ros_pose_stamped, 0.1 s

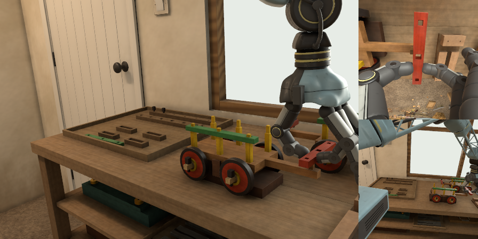R 683 -584 927, 1 -5 -100, 11 -99 5, 13, tips 0 -20 157, 30 95 176, 0 16 159, -30 95 176. Camera 123 -890 1181, 60 76 -26, 77 -63 -6
pose: {position: {x: 0.6831, y: -0.5836, z: 0.9268}, orientation: {x: 0.998, y: 0.057, z: 0.005, w: 0.023}}
gripper: {position: 0.0131}
thumb: {thumb_x: 0.0000, thumb_y: -0.0204, thumb_z: 0.1567}
index: {index_x: 0.0303, index_y: 0.0948, index_z: 0.1759}
middle: {middle_x: 0.0000, middle_y: 0.0159, middle_z: 0.1593}
ring: {ring_x: -0.0303, ring_y: 0.0948, ring_z: 0.1760}

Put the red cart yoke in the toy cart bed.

pose: {position: {x: 0.6820, y: -0.5754, z: 0.9216}, orientation: {x: 0.998, y: 0.057, z: 0.007, w: 0.018}}
gripper: {position: 0.0005}
thumb: {thumb_x: 0.0000, thumb_y: -0.0121, thumb_z: 0.1528}
index: {index_x: 0.0303, index_y: 0.0948, index_z: 0.1758}
middle: {middle_x: 0.0000, middle_y: 0.0020, middle_z: 0.1522}
